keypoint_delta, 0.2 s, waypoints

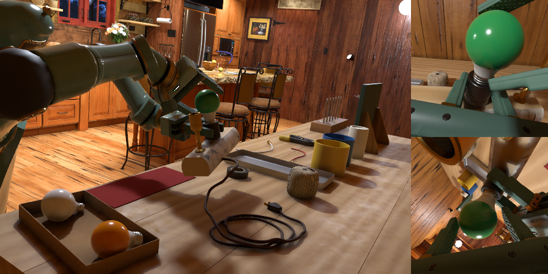R 13 123 879, 69 42 59, -62 76 18, 74. L 40 189 878, 85 1 -53, -52 16 -84, 38. Camera 345, 2 23 97, 99 -11 0

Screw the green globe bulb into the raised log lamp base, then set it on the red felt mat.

R504488506488518513497528464 L500499500519493532480506469
